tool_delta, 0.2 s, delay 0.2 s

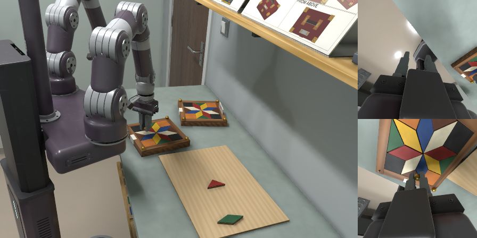R -95 681 1163, 2 100 -1, 88 -2 -47, 15. L -318 597 1453, 1 100 1, 82 0 -57, 42. Base. Camera 756, 3 48 88, 100 -6 0

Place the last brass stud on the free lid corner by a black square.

R520409501502500482494 L500500500 B500500500
